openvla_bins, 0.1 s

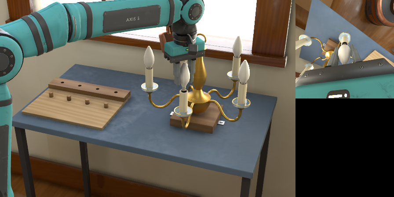R 108 -58 1473, 2 87 49, -91 22 -35, 34. Base. Camera 912, -1 -87 -49

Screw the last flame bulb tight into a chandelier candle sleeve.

128 130 129 128 128 128 71 128 128 128
